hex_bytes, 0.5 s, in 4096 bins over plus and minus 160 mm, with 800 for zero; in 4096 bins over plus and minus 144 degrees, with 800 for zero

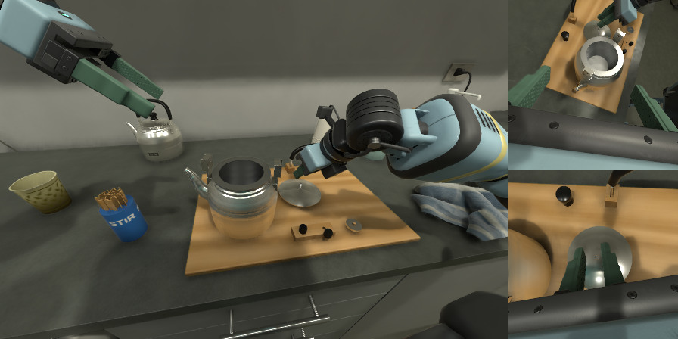R 127 255 363, -25 82 52, 89 -1 45, 22. L -162 55 280, 67 70 23, 32 0 -95, 110. Base. Head -15 34. Camera 346, 0 56 83, 100 0 0

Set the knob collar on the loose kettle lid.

7578118E0800800800CD9800800800800800800000800800800800800
